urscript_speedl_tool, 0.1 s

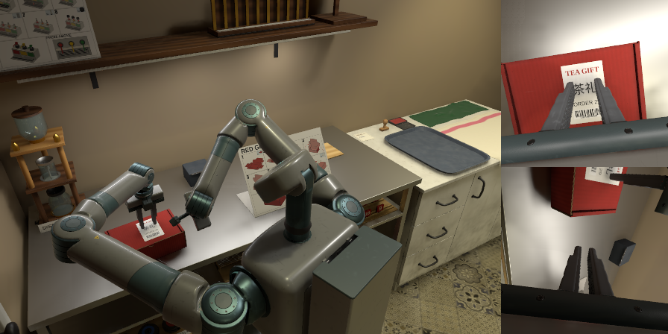R -226 855 1069, -21 70 69, -37 -71 61, 12. L -417 910 1098, -12 97 21, 86 0 51, 36. Base. Camera 1871, -1 52 85, 100 3 0

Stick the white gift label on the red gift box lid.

speedl(in_tool([-0.002, -0.001, -0.005, 0.00, 0.00, 0.00]), a=5) # right
rq_move(231) # right
speedl(in_tool([-0.062, -0.003, 0.067, 0.00, 0.00, 0.00]), a=5) # left
rq_move(183) # left
set_base([0.000, 0.000, 0.00])
